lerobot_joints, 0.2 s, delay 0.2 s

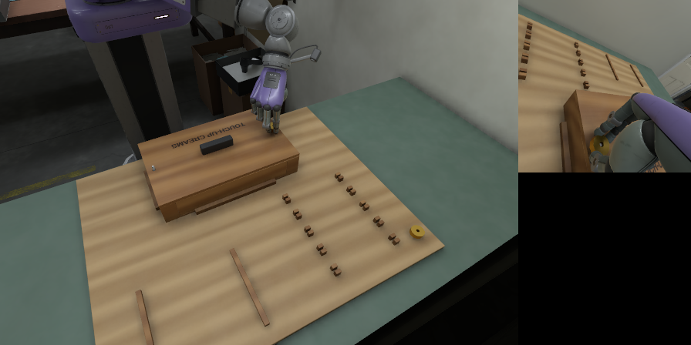R joints -34 79 86 -38 -74 86, 603 246 895, 0 0 -100, 73 -68 0, 18, tips 15 30 121, 24 62 123, 6 64 122, -9 31 75, -17 31 67. Torso joints 700. Base. Camera 1110 -55 1384, -59 30 -75, 46 89 0
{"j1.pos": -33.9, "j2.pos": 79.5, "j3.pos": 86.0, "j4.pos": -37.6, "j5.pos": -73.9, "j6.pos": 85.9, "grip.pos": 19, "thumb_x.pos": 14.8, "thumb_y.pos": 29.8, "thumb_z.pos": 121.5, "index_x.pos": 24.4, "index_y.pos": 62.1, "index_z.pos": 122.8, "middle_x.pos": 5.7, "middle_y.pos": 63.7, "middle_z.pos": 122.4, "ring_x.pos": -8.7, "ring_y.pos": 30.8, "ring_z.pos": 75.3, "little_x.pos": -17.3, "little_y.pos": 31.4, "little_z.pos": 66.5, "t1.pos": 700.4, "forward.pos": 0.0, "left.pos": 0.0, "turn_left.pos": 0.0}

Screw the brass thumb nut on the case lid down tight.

{"j1.pos": -34.5, "j2.pos": 80.3, "j3.pos": 131.5, "j4.pos": -36.0, "j5.pos": -89.4, "j6.pos": 105.9, "grip.pos": 2, "thumb_x.pos": 19.1, "thumb_y.pos": 58.3, "thumb_z.pos": 108.7, "index_x.pos": 21.2, "index_y.pos": 46.4, "index_z.pos": 117.8, "middle_x.pos": 5.3, "middle_y.pos": 48.8, "middle_z.pos": 116.0, "ring_x.pos": -8.6, "ring_y.pos": 29.1, "ring_z.pos": 69.2, "little_x.pos": -15.5, "little_y.pos": 30.3, "little_z.pos": 59.7, "t1.pos": 700.4, "forward.pos": 0.2, "left.pos": 0.0, "turn_left.pos": 0.0}
